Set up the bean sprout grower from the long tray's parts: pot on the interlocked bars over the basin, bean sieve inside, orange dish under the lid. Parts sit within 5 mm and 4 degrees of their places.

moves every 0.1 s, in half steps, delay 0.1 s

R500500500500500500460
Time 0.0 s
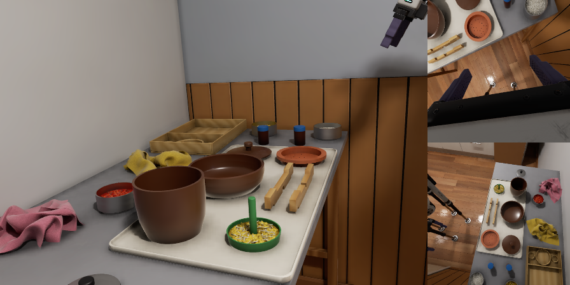C515 R618510512463590522557503582110e719501501

R486508493500492502460
R467522484500480506460
R454534475497470508500
R446538470497464510460
R444538470497462510460
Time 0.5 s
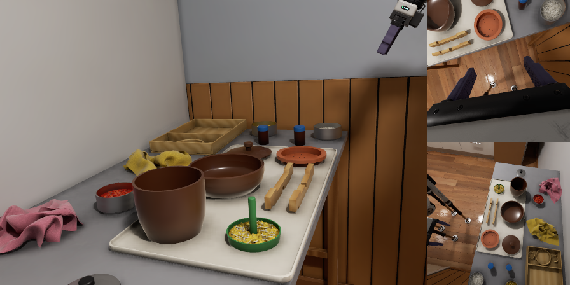C515 R609517507455588513540506592075e715507508

R446540470497462510464
R446540468499464510500
R446540468499464510500
R448540469497462510500
R448540471497462510500
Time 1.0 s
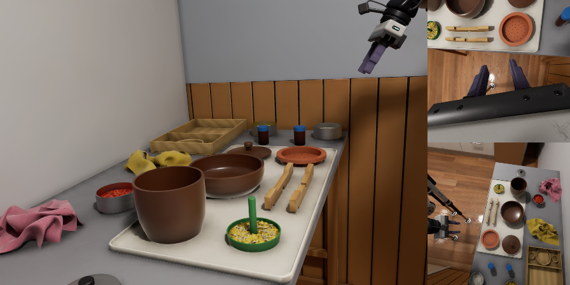C515 R594528499446584494505510599039e705519521

R448540471497464510500
R448540471497464510500
R450540471499464512500
R450540471499464512500
R452540471497464510500
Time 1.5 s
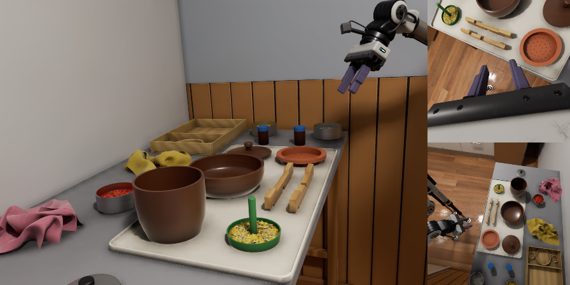C515 R578540490444578472467510594039e691533530

R452540471497462510500
R452542473499462510500
R454544473499464510500
R454544473497466510500
R454544473497464510500
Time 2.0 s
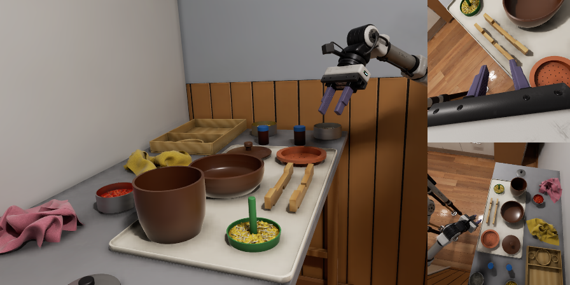C515 R567551483450574454439508579039e675547535

R456546475497464510500
R458546475499464510500
R462548475499464510500
R463552478499464510500
R471552482497468510500
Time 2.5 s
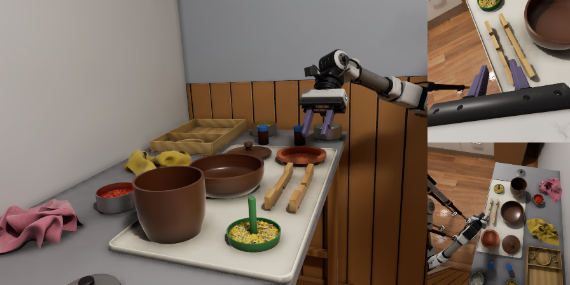C515 R555566476465569436414502550039e659559535

R481548487497472508500
R490532493500482506500
R496514498500492502500
hold
hold
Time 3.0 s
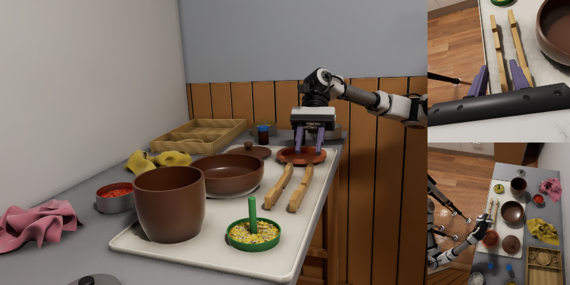C515 R553572474470567432408500540039e654564533

R500504500
R498524498502500500500
R498546496
R498554496
R498550500502500498500
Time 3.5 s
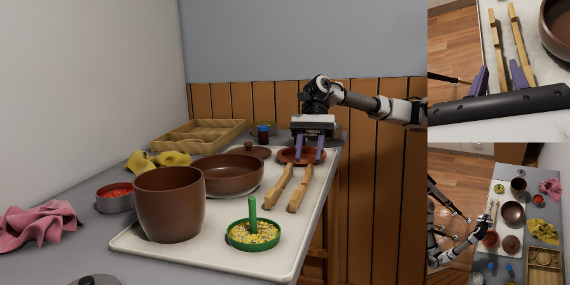C515 R553581473471568432408499540039e655568532

R498542502
R500532500
R500518500
hold
hold
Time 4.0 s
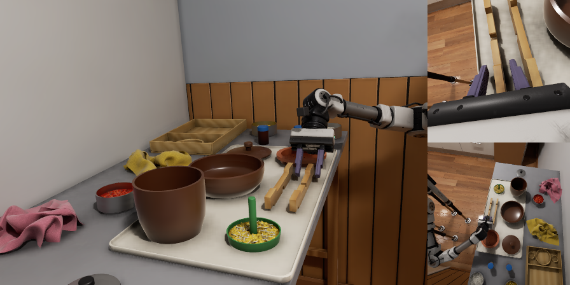C515 R552587474471568433408500540039e656571530

R500500500500500500460
hold
hold
hold
hold
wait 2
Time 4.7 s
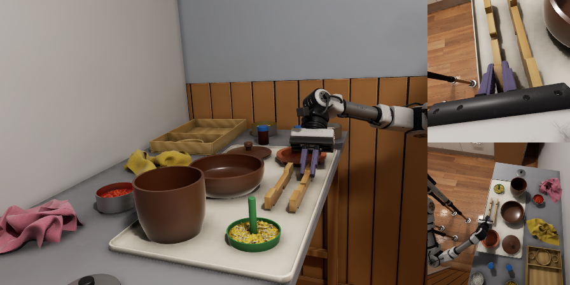C515 R552587474471568433408500540013e656571530

hold
R502470500
R502442500500502500500
R498434500500512500500
R492440499500522500500
R484450501500532502500
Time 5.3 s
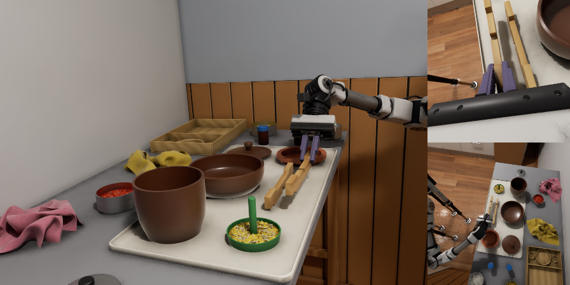C515 R551573474463569437413499550013e656564533

R478462499498536502500
R472470498498538500500
R468476496500540500500e493480508
R464480496500540500500
R464482496500538502500
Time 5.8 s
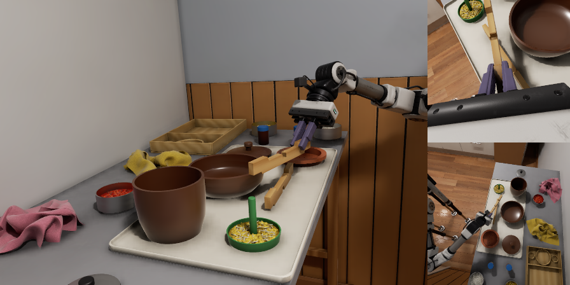C515 R544566473445568452434499576013e655558536

R462486497500538502500
R462488496500540500500
R462492496500540500500
R462494497500538500500
R462494497500538500500e444490498
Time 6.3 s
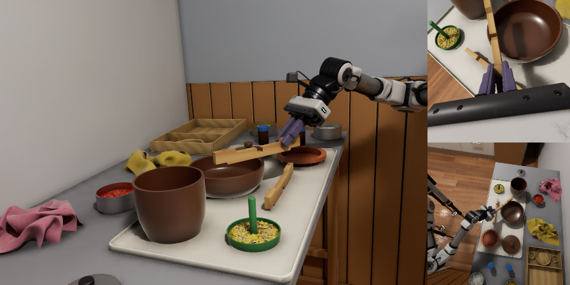C515 R534563472431568475465499594013e645551537

R462496496500540500500
R462498496500540502500
R462500497500540502500
R462502497500540500500
R464506498500540500500
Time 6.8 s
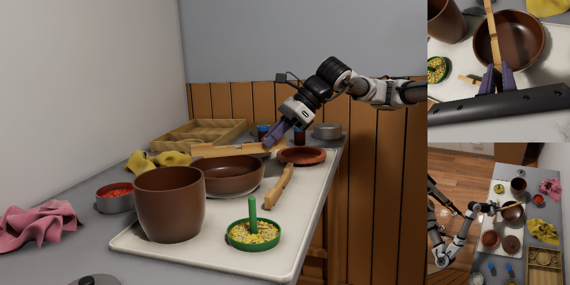C515 R522563471426567505506499600013e626548535

R466510498500538500500
R468512498500538500500
R474520500502540500500
R480524501502536500500
R490516499500522502500
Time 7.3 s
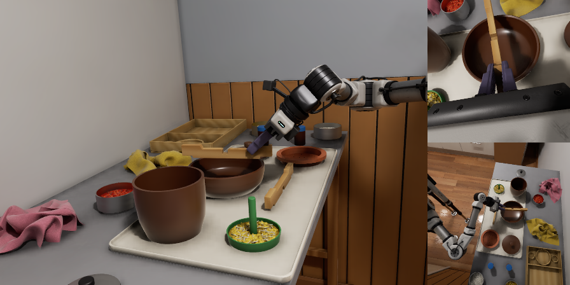C515 R516567471431567528537499593013e608547527

hold
R502500500500500500500
hold
hold
R498508498
R498516496500502500500
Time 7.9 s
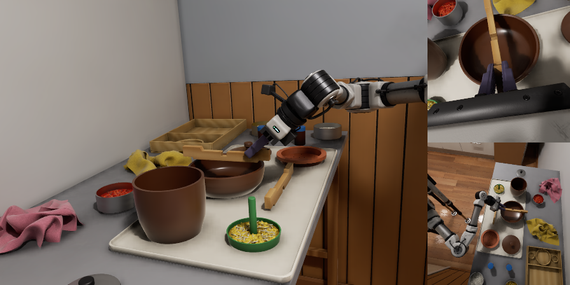C515 R515568471432567530540499592013e607548527

R500518496
R500516500
R500514500
R500510500
R500506500
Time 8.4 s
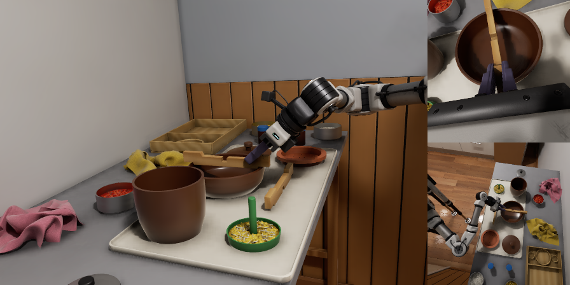C515 R515572471433567531541499591013e607550526

hold
hold
R500500500498500500527
hold
hold
hold
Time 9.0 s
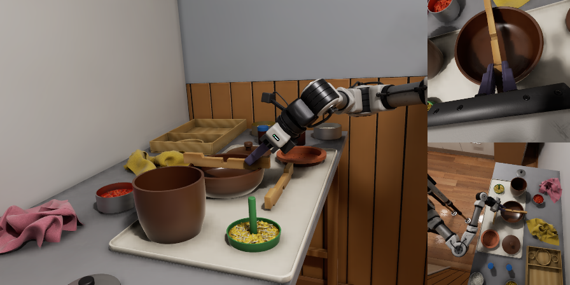C515 R515572471432567530541500591013e607550526

hold
hold
hold
hold
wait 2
R500482498502494500500
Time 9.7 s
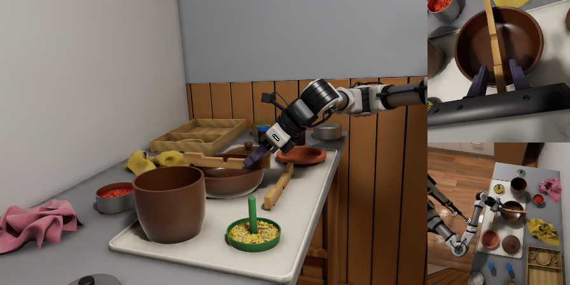C515 R515572471432567530541500591040e607550526

R502464498502486500500
R506462498500476500500
R510472501498468500500
R514478501498464500500
R520482501500462500500
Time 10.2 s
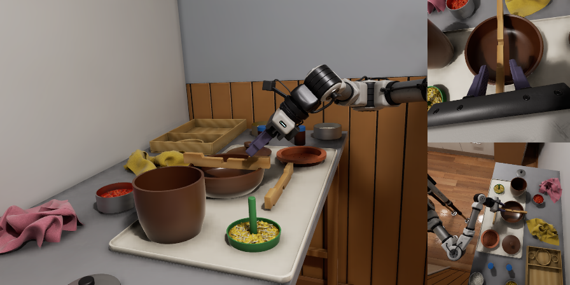C515 R517565471428567514519500598040e616547531

R522484503500462502500
R524486504500464502500
R524488504498464500500
R526492504498462500500
R526496506500462500500
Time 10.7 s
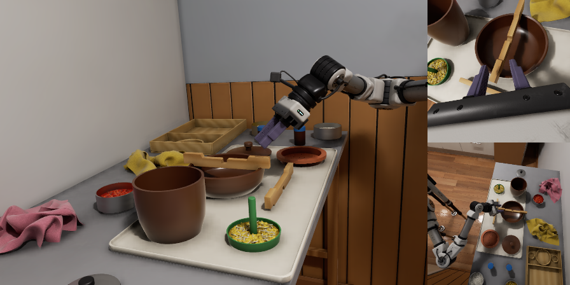C515 R524561472427567486480500598040e632548536

R528500506500464500500
R528504506498464500500
R526508506498464502500
R524514504500462502500
R522520503500462500500
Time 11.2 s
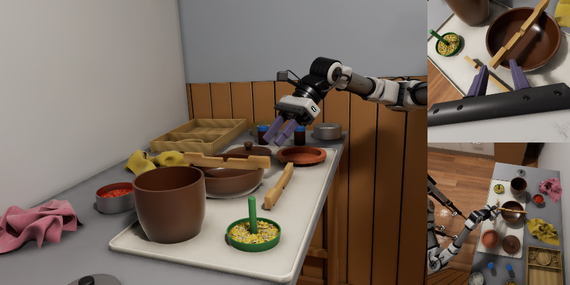C515 R531563473435567464452500588040e645552537

R520522501500462500500
R516524501500464500500
R514526499500464500500
R512526499500462502500
R512526499500462502500
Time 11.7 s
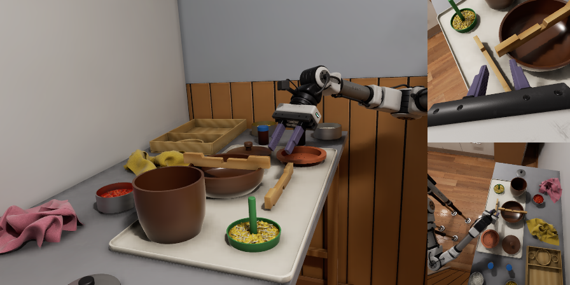C515 R536570473453566442422500563040e646559535

R510528499500464500500
R508528497500464500500
R506526498500466500500
R504516498500478500500
R502506500
